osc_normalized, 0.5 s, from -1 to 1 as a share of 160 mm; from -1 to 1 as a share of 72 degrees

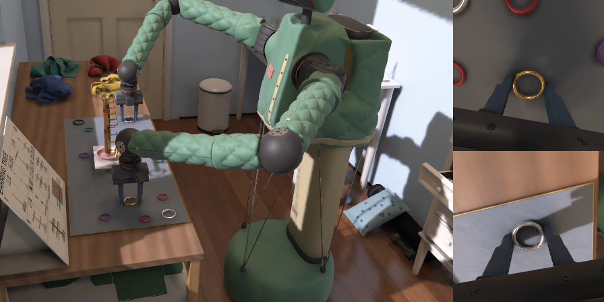R 682 -281 21, 0 -1 -100, -100 0 0, 46. L 758 320 22, 0 0 -100, 100 -1 0, 47. Base. Camera 933 1677 973, -30 -82 -49, -95 30 8

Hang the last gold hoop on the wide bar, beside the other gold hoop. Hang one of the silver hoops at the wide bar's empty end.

[0.028, 0.118, 0.250, -0.001, -0.170, 0.000, 0.34, -0.033, -0.109, 0.267, -0.006, -0.176, 0.001, 0.33, 0.000, 0.000, 0.000]
